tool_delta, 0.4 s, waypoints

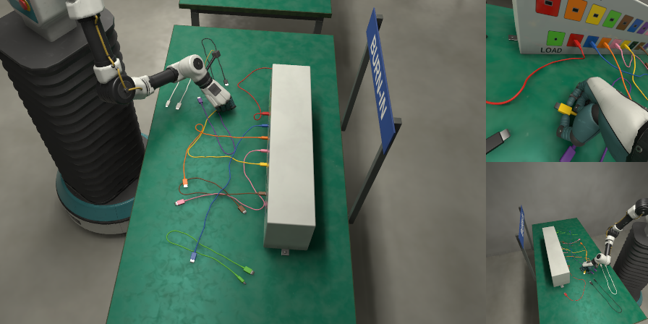R -23 1349 1218, 21 95 21, 72 0 -69, 9, tips 18 29 106, 18 62 107, 6 44 74, -10 40 66, -21 39 59. Base. Camera 1344, 3 82 57, 100 -3 0

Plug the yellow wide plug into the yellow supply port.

R497500504500499500499t500498501i501495501m500500500r500500500l500500500 B500499500
